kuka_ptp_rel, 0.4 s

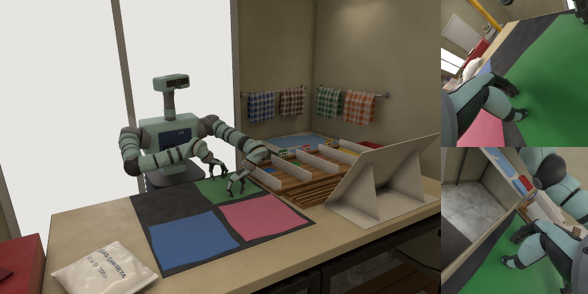R joints 82 28 -60 97 106 -76 14, 412 102 8, 1 1 -100, 0 100 1, 35, tips 12 17 104, 18 62 105, 4 66 105. L joints 78 30 -36 50 125 -105 -28, 607 99 8, 1 -1 -100, 0 100 -1, 34, tips 12 -17 104, 18 -61 105, 3 -66 105. Torso joints 264. Base. Camera 1625 -439 589, -86 40 -31, 43 90 -5

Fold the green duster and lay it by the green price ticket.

R: PTP_REL {A1 0.04, A2 -0.03, A3 -0.03, A4 0.06, A5 -0.05, A6 0.00, A7 0.10}
R: GRIP(17.9)
R: SET_thumb({thumb_x -1.0, thumb_y -3.1, thumb_z 0.4})
R: SET_index({index_x 0.1, index_y -1.0, index_z 0.4})
R: SET_middle({middle_x 0.0, middle_y -2.6, middle_z -0.1})
L: PTP_REL {A1 -0.09, A2 0.11, A3 0.02, A4 0.25, A5 0.02, A6 0.01, A7 0.10}
L: GRIP(18.4)
L: SET_thumb({thumb_x -1.4, thumb_y 3.4, thumb_z 0.3})
L: SET_index({index_x 0.0, index_y -0.3, index_z -0.4})
L: SET_middle({middle_x 0.1, middle_y 2.4, middle_z 0.2})
